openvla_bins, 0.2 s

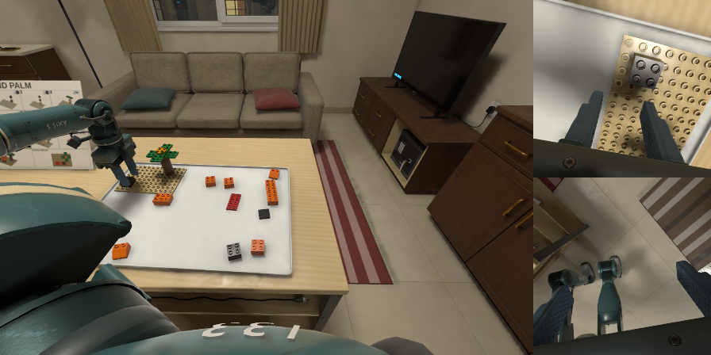R 425 111 207, 0 75 66, 86 34 -39, 110. L -423 -2 663, 0 76 65, 6 -65 75, 40. Base. Head 31 41. Camera 493, 0 -75 -66

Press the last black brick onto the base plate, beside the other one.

128 128 128 128 128 128 255 160 141 112 128 122 123 94 128 128 128 128 128
